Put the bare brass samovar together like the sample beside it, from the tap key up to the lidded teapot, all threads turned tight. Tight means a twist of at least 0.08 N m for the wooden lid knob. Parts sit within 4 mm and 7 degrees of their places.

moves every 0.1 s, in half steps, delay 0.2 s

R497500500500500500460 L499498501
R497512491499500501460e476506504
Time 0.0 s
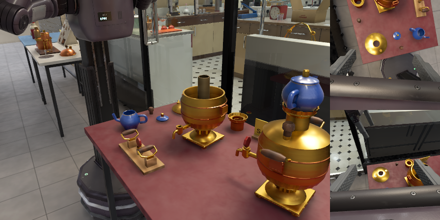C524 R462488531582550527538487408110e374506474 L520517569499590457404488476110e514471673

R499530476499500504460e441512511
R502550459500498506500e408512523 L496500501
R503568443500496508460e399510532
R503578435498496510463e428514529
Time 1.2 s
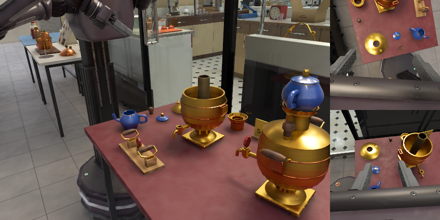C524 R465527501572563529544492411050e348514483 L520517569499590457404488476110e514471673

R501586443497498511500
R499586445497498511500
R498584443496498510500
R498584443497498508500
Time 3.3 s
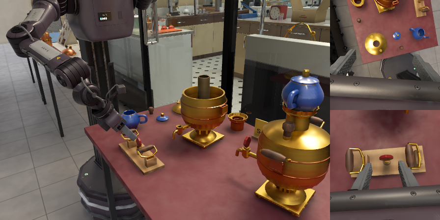C524 R465606451549582530551500414050e379526479 L520517569499590457404488476110e514471673

R496498504
hold
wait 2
R504506501
R511516500
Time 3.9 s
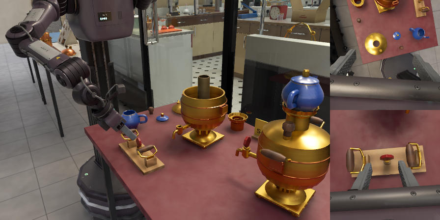C524 R465606451549582530551500414050e379526479 L520517569499590457404488476110e514471673

R514520503
R514522509499500501500
R517532514
R521538516
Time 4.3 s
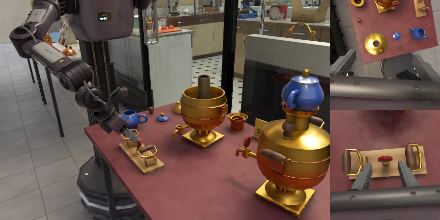C524 R467609451549582530551500414050e382527479 L520517569499590457404488476110e514471673

R520532514
R514524511500500500460e525500503
R507514507500500500460e516494499
R503504503499500499460e510496499
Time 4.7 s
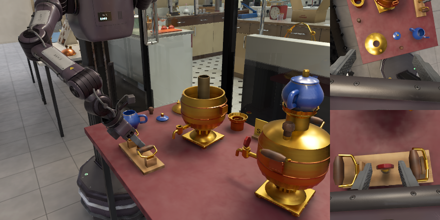C524 R472617454549582529552500414050e388530480 L520517569499590457404488476110e514471673

Re506500500
R497500503500500500460
R497500503500500500466
hold
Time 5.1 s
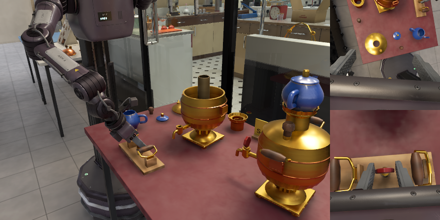C524 R473619455549582529552500414034e389529480 L520517569499590457404488476110e514471673

hold
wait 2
R497488503
R499474501
R503454500
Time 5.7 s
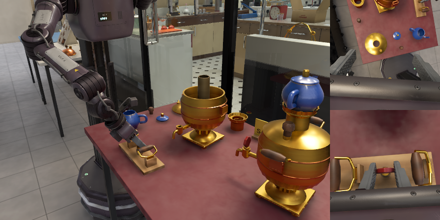C524 R473619455549582529552499414033e389529480 L520517569499590457404488476110e514471673

R510442502
R535434505500494500500
R565430509500490500500
R583434513500488500500
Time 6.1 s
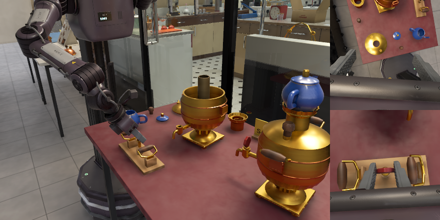C524 R474610455549582529552500414033e386526479 L520517569499590457404488476110e514471673

R590442518500488500500e606454505
R592450522500488500500e613446518
R587458523500488500500e616446535
R571474520499490499500e604466543
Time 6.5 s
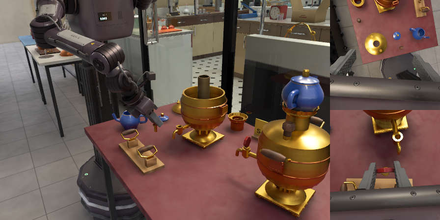C524 R492597457546582534559500419033e403518478 L521517569499590457404488476110e514471673

R551488515499494499500e582486546
R527502510e552498533
R508506506499498499500e522504517
Re510506507
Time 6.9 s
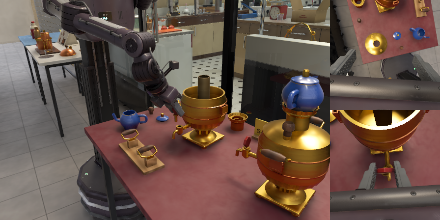C524 R508591461543582537565500424033e424510486 L521517569499590457404488476110e514471673

hold
hold
R496498504
hold
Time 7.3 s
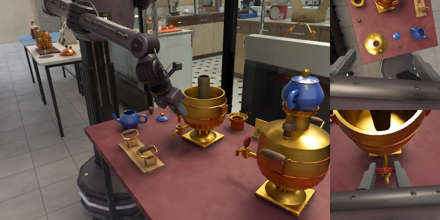C524 R510592461544582537565499424033e427510488 L520517569499590457404488476110e514471673

R494504503e504504504
R494508503501500501500e506502506 L496498501
R494510503
R496510504
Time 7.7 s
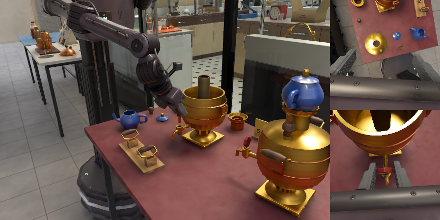C524 R510593461543582537566499424033e427510488 L521517569499590457404487476110e514471674

R496518504
R496522501
R496522501
R494522503
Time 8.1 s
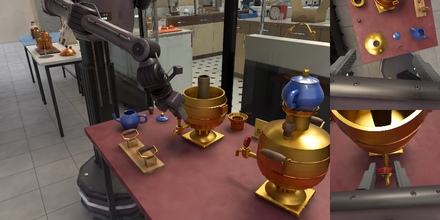C524 R510596462543582538566501425033e428512490 L520517569499590457404488476110e514471674

R494516503
R496510504
R496504504
R494500503e499500496
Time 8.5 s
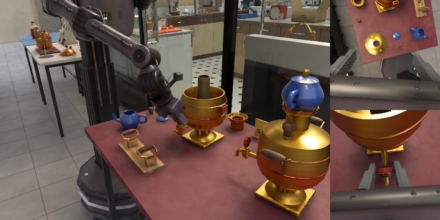C524 R510601461543582538566500425033e430515492 L521517569499590457404488476110e514471674

R494500503
hold
hold
R494498503500500500517
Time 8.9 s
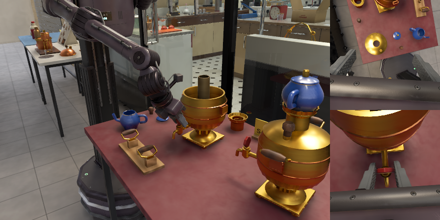C524 R510602461543582538566500424033e430515492 L520517569499590457404488476110e514471673

hold
hold
hold
hold
hold
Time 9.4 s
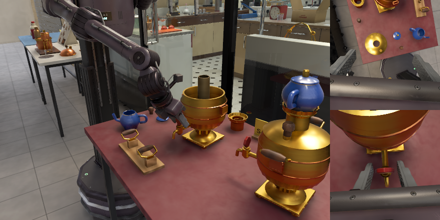C524 R510602461543582538566500425050e429515492 L521517569499590457404487476110e514471673

hold
hold
hold
R493496504
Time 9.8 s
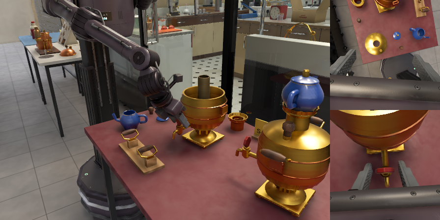C524 R510602461543582538566500425050e429515492 L521517569499590457404488476110e514471673

hold
hold
hold
hold
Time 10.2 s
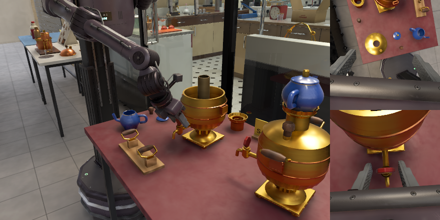C524 R510602462543582538566500424050e429515491 L521517569499590457404488476110e514471673

R493496501
R487484496
R479468490
R473454484500504500500
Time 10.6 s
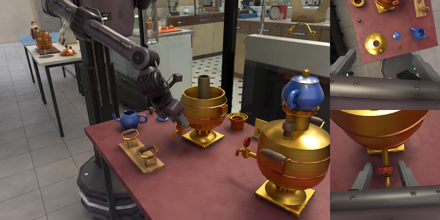C524 R509602462543582538566500425050e429515491 L521517569499590457404488476110e514471673

R468448478500508500500
R463456480500520500500
R462468484500532500534
R459474490500536500500
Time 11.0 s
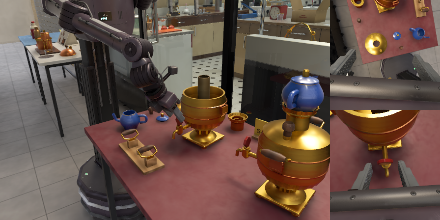C524 R505593457544582536563500422050e420509484 L521517569499590457404487476110e514471673

R453480498500536500500
R453488507500538500500
R455494514500538500500
R457496519500538500500
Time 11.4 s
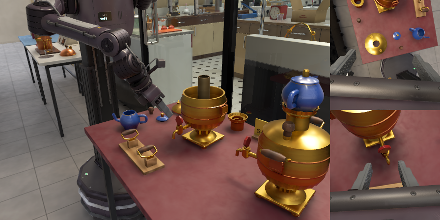C524 R496587455551583523540500409050e396509475 L520517569499590457404487476110e514471674

R457498522500536500500
R457502525500536500500
R459506526501538501500
R460508528501538501500
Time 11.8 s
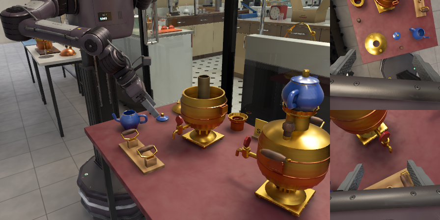C524 R486587458556583506512500401084e377512474 L520517569499590457404487476110e514471673

R460510528500538500500
R460512528500536500500
R462512527500536500500
R462516527501538501500
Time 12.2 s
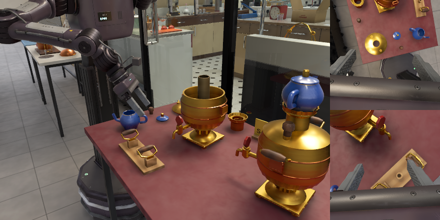C524 R479588463555583492486500401084e366514477 L520517569499590457404488476110e514471673

R462520527501538501500
R463524525499538501500
R464526524499538501500
R466528522501536501500
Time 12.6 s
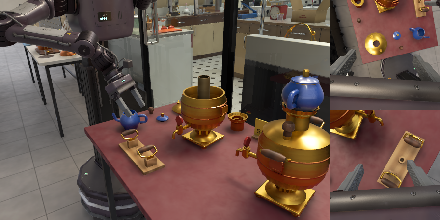C524 R469592470549584475455500411084e361516479 L520517569499590457404488476110e514471673

R466532519501536501500
R470538515500538500500
R474538511500536500500
R480532505500530500500
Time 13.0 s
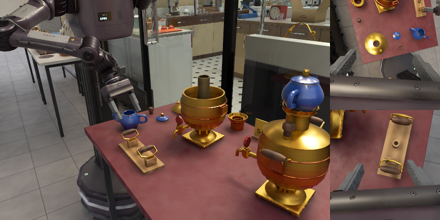C524 R461599474539584463431500428084e361521480 L520517569499590457404488476110e514471673

R489524500500522500500
R493516499500512500500
R499508499500506500500
hold
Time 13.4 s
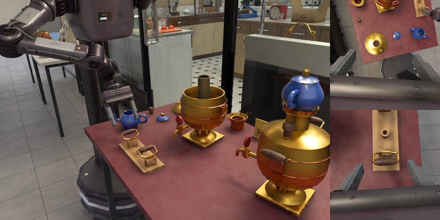C524 R457606475529584455416500446084e365527481 L520517569499590457404488476110e515471673

hold
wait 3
R500500500
R501500499
R500500500
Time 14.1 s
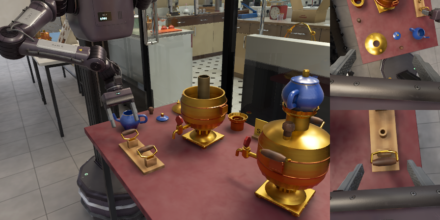C524 R457607475528584454415500448084e366527481 L520517569499590457404488476110e514471673

hold
hold
R501506496506500503500
R506514492508502506500
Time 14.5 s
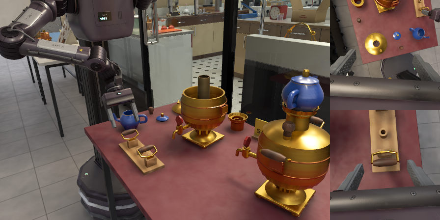C524 R458608475528584454415500448084e366528481 L520517569499590457404488476110e514471673

R507520490
R506522489
R507528487
R507532485
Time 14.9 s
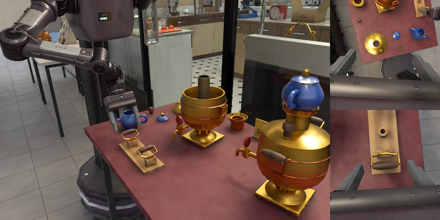C524 R459611473525587457414500449084e369529481 L520517569499590457404488476110e515471673

R506528486
R506520489500500500460
R503512494500500500460
R499504499500500500460
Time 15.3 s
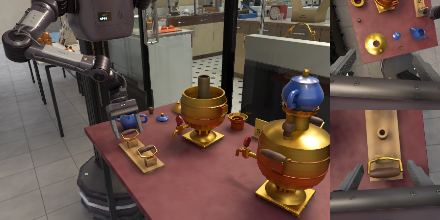C524 R461618470525587457414500449084e371530482 L520517569499590457404488476110e514471673

R499500501501500499460
R500498500501500499460
R500498500500500500490
R499500501499500499490
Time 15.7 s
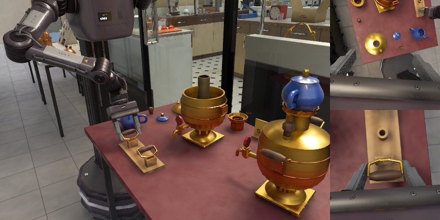C524 R462619469525587458414500449065e371531482 L520517569499590457404488476110e514471673

R499500501499500499490
hold
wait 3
R497488500
R497476500
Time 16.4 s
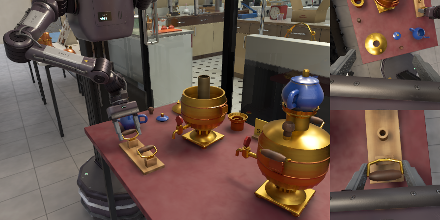C524 R462619469526587457414500449065e371531482 L520517569499590457404488476110e514471673

R499462499
R501452501
R517434517500498500500e520488492
R532422533501496501500
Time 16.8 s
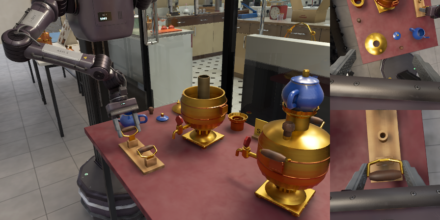C524 R461615469526587457414500449065e370530481 L520517569499590457404488476110e514471673

R548422543501494501500
R558426550501492501500
R565430551501492501500e596476490
R569432550501492501500e605444484
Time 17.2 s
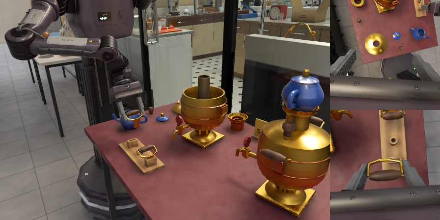C524 R468599475527587459416500446065e378528480 L520517569499590457404488476110e515471673

R570436546501492501500e605430492
R573440546501492501500e600426502
R576446546501492501500e597424514
R579452546501492501500e595420525
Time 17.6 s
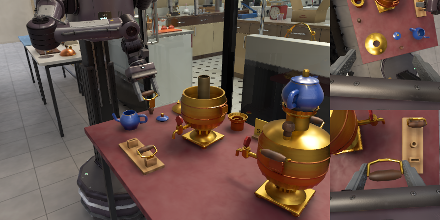C524 R483584486528588461419500441065e399519478 L521517569499590457404488476110e514471673

R586460545503494500500e590422535
R584472543503494500500e584426543
R568490535e567450543
R548502523e546474536
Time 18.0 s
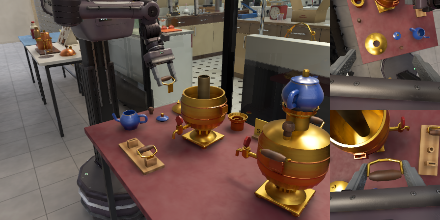C524 R502574496529589464423499437065e421501483 L521517569499590457404488476110e515471673

R524510513e528486523
R507510504e515488513
Re504496504
hold
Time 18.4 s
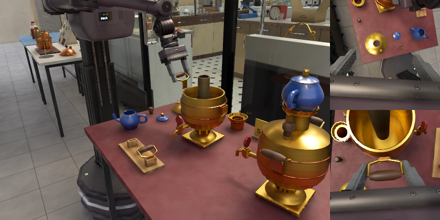C524 R514574501529589465424500435065e432493491 L521517569499590457404488476110e515471673

hold
hold
R499504499499498499500
R500512497
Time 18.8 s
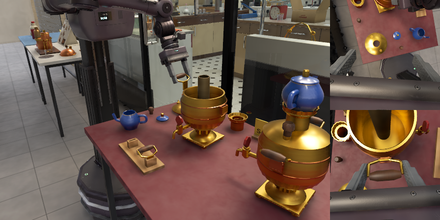C524 R514575501530589465424500435065e432492491 L520517569499590457404488476110e515471673

R499514499499500499500
R497512500499500499500
R497516500
R497522500
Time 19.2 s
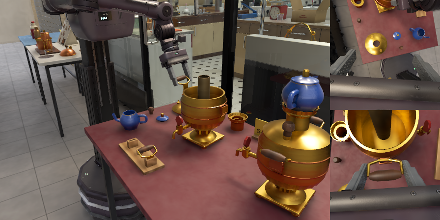C524 R515578501531588464424500435065e432494491 L521517569499590457404488476110e515471673

R496524501
R496522501
R497516500
R497512500
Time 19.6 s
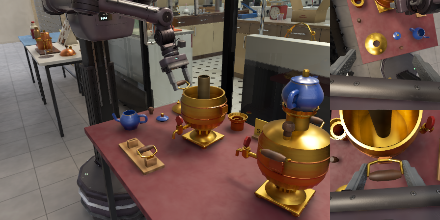C524 R515583501531588464424500435065e432496491 L521517569499590457404488476110e515471673

R497508500
hold
hold
hold
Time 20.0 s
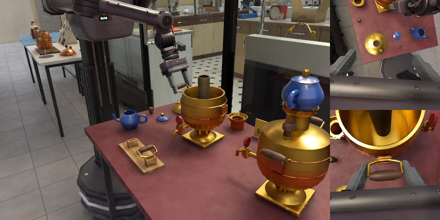C524 R515585501531588464424500435065e433498491 L520517569499590457404488476110e515471673

hold
R497500500500500500519
hold
R497498500
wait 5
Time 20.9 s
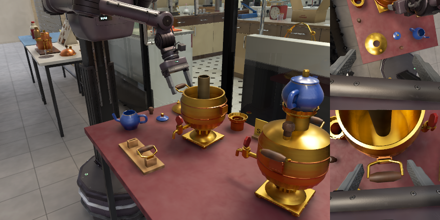C524 R515585501531588464424500435084e433498491 L521517569499590457404487476110e515471673

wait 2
R493484507
R487468513
R479452515500504500500e500468500
R469442511500512500500e501446504
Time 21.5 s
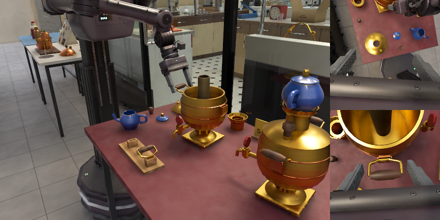C524 R514583502531588464424500435084e433497491 L521517569499590457404487476110e515471673

R452444488500522500500e490428501
R438456465500532500460e484424501
R430472451500536500460e477430500
R426484447499536499460e475438500
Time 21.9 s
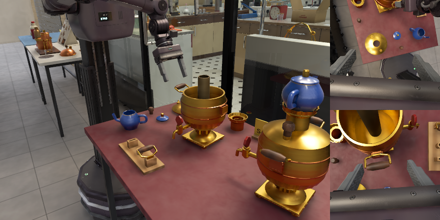C524 R506572501526588460417500444084e431486491 L521517569499590457404487476110e515471673

R423496447500536500460e472460494
R424504448500536500471e473470493
R424510448500536500500e475484488
R424514451500536500500e470500481
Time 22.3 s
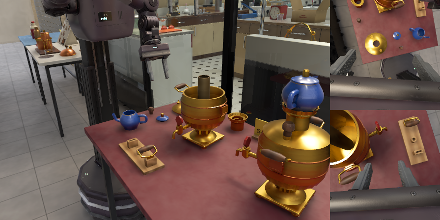C524 R490569489515588454405501470044e425473490 L520517569499590457404487476110e515471673

R423518453500536500500e469512477
R424520451499536499500e469514477
R425524453499536499500e470516479
R425526455500536500500e470518479
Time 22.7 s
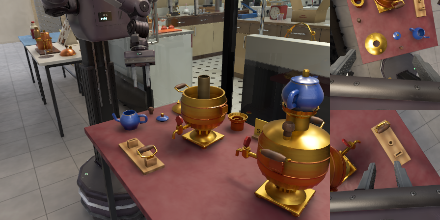C524 R473573478502588452400501497035e417471486 L521517569499590457404487476110e515471673

R425524455500536500500e469518480
R425526455499536499500
R424528457499536499500
R425528458500536500500
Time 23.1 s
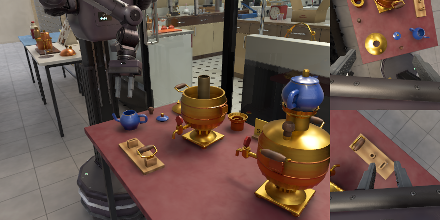C524 R457579468489587453403502525035e410474481 L521517569499590457404487476110e515471673

R427528457500536500500
R427528457499536499500
R427528457497536500500e469520488
R427528457499536501500e475518491
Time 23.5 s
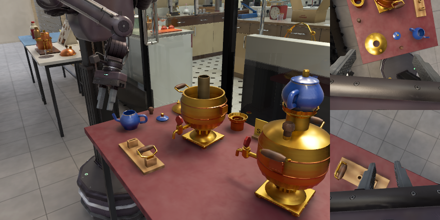C524 R441585458477587457414502551035e401479477 L520517569499590457404487476110e515471673

R428528458500536500500e468526490
R428528458499536499500
R427526457499536499500
R427524457500536500500
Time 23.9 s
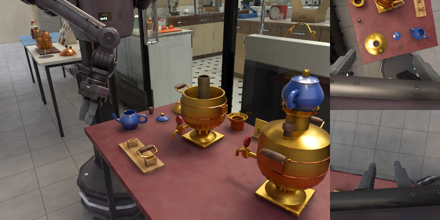C524 R425592449466587465432503573035e393484474 L520517569499590457404488476110e515471673

R427522457499536501500
R431520458499534501500
R442514464499528499500
R458508474499520499500
